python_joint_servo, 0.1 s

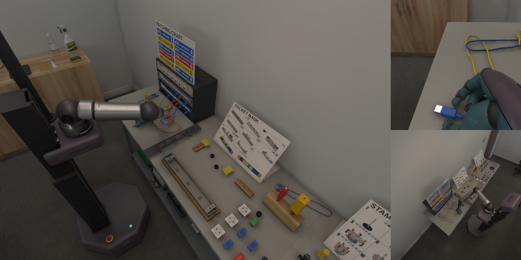R joints 25 96 50 81 -20 45 -60, 400 217 798, -60 11 -79, 18 98 0, 15, tips 15 26 124, 15 67 125, 6 44 74, -10 40 66, -21 39 60. Torso joints 805. Base. Camera 106 -923 1842, 41 58 -70, 83 -56 2
arm.servo_j([0.440, 1.683, 0.872, 1.419, -0.347, 0.783, -1.046])
arm.gripper.move(0.015)
arm.move_thumb(0.015, 0.026, 0.124)
arm.move_index(0.015, 0.067, 0.125)
arm.move_middle(0.006, 0.044, 0.074)
arm.move_ring(-0.010, 0.040, 0.066)
arm.move_little(-0.021, 0.039, 0.060)
torso.move(0.805)
base.move(0.000, 0.000, 0.000)

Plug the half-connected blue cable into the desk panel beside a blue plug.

arm.servo_j([0.439, 1.692, 0.867, 1.421, -0.350, 0.774, -1.050])
arm.gripper.move(0.014)
arm.move_index(0.015, 0.068, 0.125)
